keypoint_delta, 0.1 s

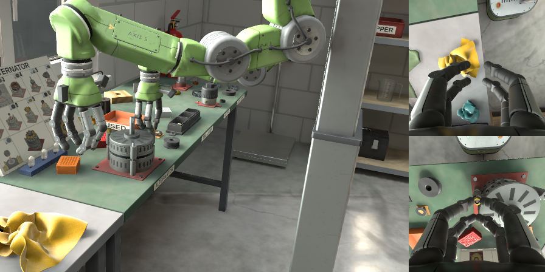R -143 498 1361, 0 100 0, -34 0 -94, 8, tips 18 -11 146, 18 13 146, -18 4 146, -18 -7 146. L -236 373 878, 0 100 0, 88 0 -47, 23, tips 18 20 147, 18 -20 147, -18 -19 147, -18 19 147. Base. Camera 614, 3 36 93, 100 -8 0

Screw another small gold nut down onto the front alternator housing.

R506500506504499488493499514t500513494i500481492m500481490r500518491 L500500500505500498497500502t500500500i500500500m500500500r500500500 B500500500
